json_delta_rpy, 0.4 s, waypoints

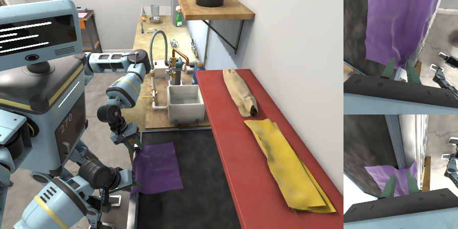R 413 -243 41, 37 29 -88, -89 -17 -43, 30. L 386 -60 43, 43 -6 -90, -89 -19 -41, 30. Base. Camera 590 -599 746, -6 74 -67, 100 9 0

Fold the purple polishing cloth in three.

{"right": {"position": {"x": 1.4, "y": 0.2, "z": 3.3}, "rotation": {"roll": -0.2, "pitch": 0.5, "yaw": 0.5}}, "left": {"position": {"x": 1.1, "y": 0.1, "z": 3.8}, "rotation": {"roll": 0.4, "pitch": 0.7, "yaw": 0.0}}}
